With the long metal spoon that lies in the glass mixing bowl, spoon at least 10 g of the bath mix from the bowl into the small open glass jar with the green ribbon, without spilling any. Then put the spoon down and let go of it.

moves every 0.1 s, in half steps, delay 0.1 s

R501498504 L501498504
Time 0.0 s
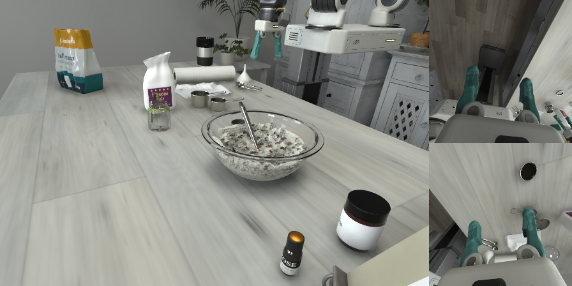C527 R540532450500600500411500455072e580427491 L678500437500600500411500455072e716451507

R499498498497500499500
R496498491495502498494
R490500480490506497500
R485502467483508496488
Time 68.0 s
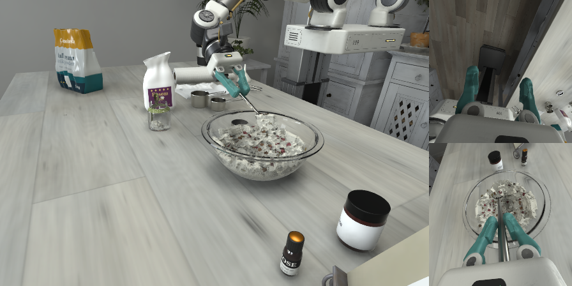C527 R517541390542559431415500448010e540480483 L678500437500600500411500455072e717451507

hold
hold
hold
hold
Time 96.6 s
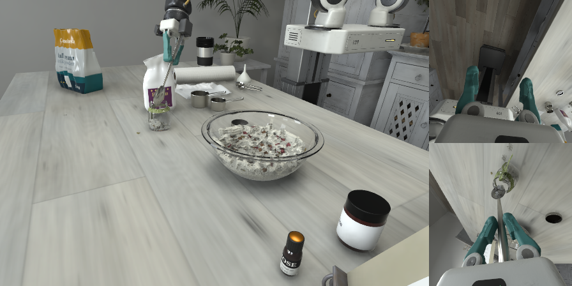C527 R473533431488587452552547571010e536469507 L678500437500600500411500455072e717451507

hold
R501494502501496502500
R503494503503490503500
R503494503507484506500
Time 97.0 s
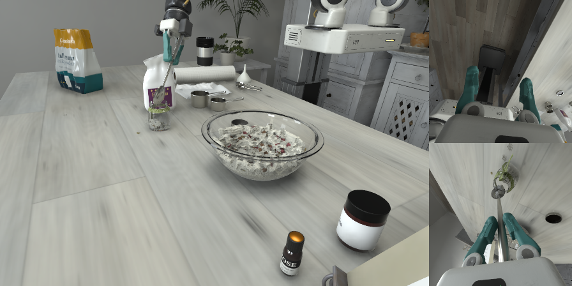C527 R473533431488587452551547572010e537468506 L678500437500600500411500455072e717451507

R501494504510478509500e501502482
R501492502513472510500
R501490502513468512500
R503492503513466512500
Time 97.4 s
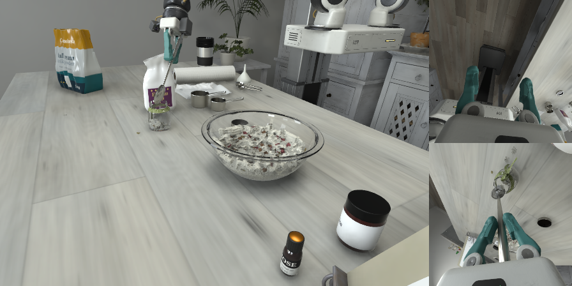C527 R473532431491589456537544582010e537468503 L678500437500600500411500455072e717451507

R504494505514466514500
R504494505515466516500
R504494505515466516500
R506496504513466516500
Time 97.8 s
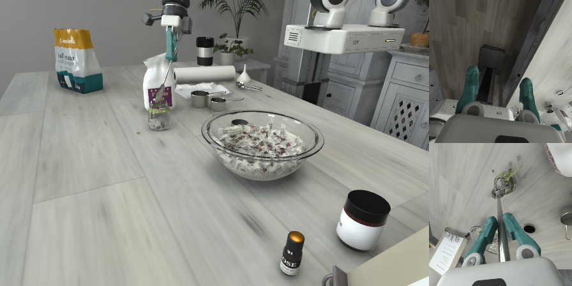C527 R473531431492593463511537592010e537469500 L678500437500600500411500455072e717451507

R509498505512468519500
R507500508512468519500
R507498508514468518500
R507500508514468518500
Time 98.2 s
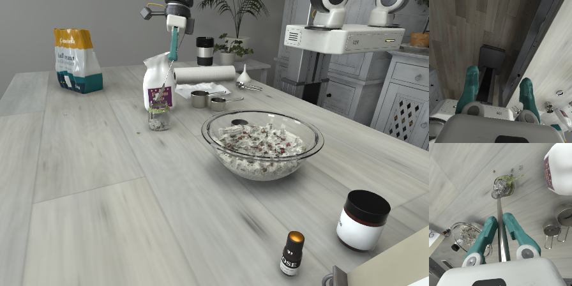C527 R474531432488595470484528595010e538467500 L678500437500600500411500455072e717451507

R505500507512468519500
R506500509512466519500
R506498509512468519500
R506498510512470519500e506482504
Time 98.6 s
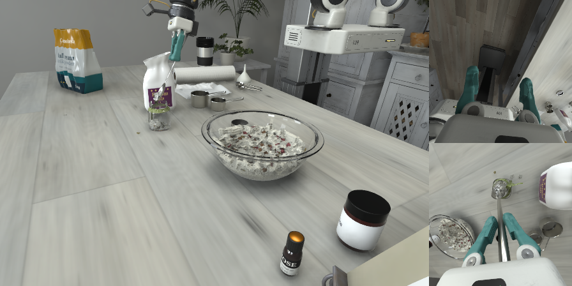C527 R475532433481595475459515590010e539464501 L678500437500600500411500455072e716451507

R507500512508472520500e507476508
R510502513502478521500
R512506514495484524500
R516508517488490529500
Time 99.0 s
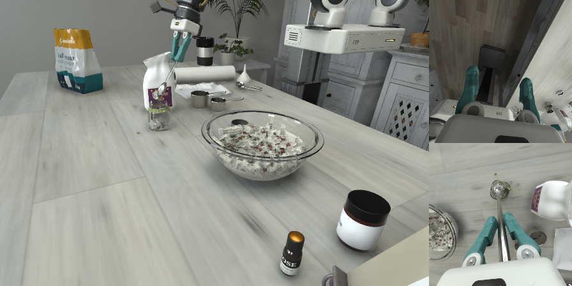C527 R476533434472593476441503580010e541459503 L678500437500600500411500455072e717451507

R518510519482496529500
R517510515483498522500
R513508510487500516500
R514512507488500513500e530468456
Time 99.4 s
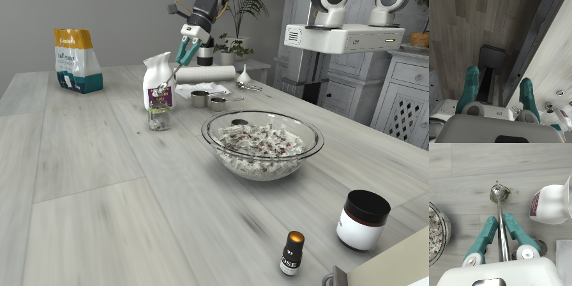C527 R479535438456583465437499577010e545450506 L678500437500600500411500455072e717451506

R515514509490500513500e548462416
R521518509490498508500e562472382
R516502508489498511500e571486372
R509488505487498516500e559500405
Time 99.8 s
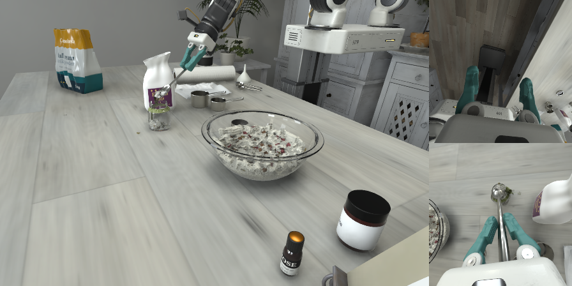C527 R483539439451576458436501577010e554444491 L678500437500600500411500455072e716451506

R507484506488496518500e537504442
R517492504489488515500e518504471
R531494496488480513500e510502487
R542494485491474510500
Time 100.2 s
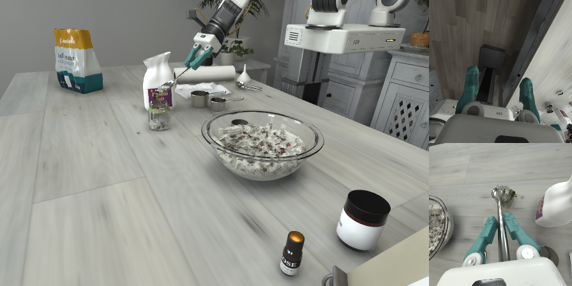C527 R485537439445567449432500573010e563443477 L678500437500600500411500455072e717450507

R549488476494468507500
R548486470497462503500
R549490465500460500500
R544492460501460497500
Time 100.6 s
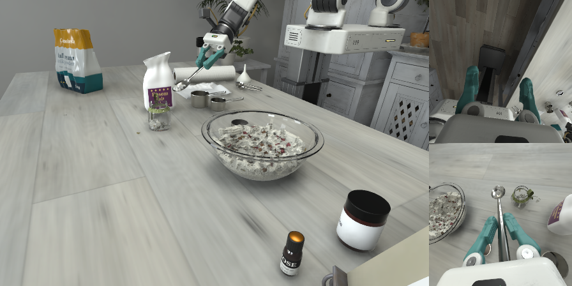C527 R495536434455561435418499557010e565442477 L678500437500600500411500455072e716451506

R543492457504460499500
R541494453504460499500
R541494451504460499500
R540496449504462499500e488510498
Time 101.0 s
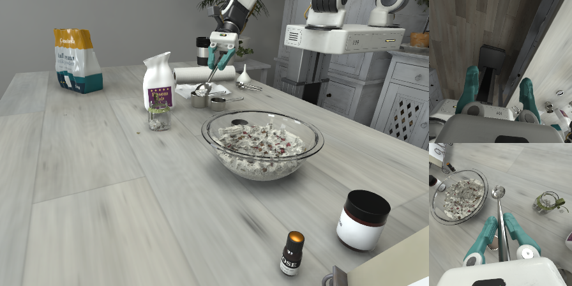C527 R504535425476563426405499531010e565442477 L678500437500600500411500455072e716451506

R540498445504462499500e485512500
R536504445506464498500e481518497
R535512443506466500500e483526485
R535524443509470501500e489534472
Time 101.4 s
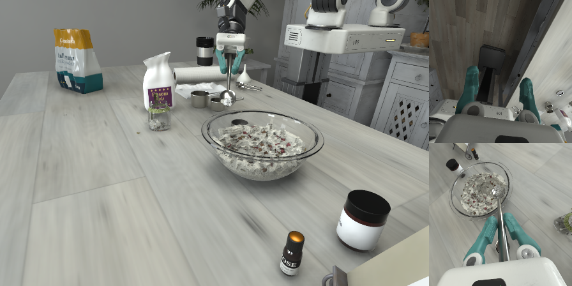C527 R512535413497566425400500504010e563445476 L678500437500600500411500455072e717451507

R535534443509474501500e489542468
R531540444509478501500e486546471
R525540449507482501500
R520538458503486501500
